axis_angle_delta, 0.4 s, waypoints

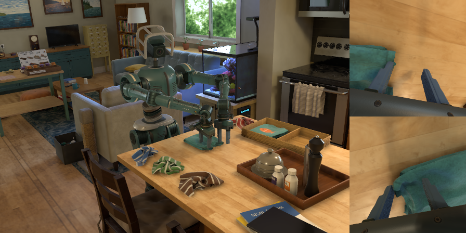R 566 -52 42, -21 12 -97, -98 -3 21, 54. L 606 55 37, 16 -13 -98, 99 1 16, 54. Base. Camera 1931 -1220 843, -77 55 -33, 59 80 -5

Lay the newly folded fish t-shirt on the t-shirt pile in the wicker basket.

right position: 0.0 0.0 0.0
left position: -1.0 0.3 1.5; rotation: 0.01 0.99 -0.16 9.0
base: 0.0 0.0 0.0
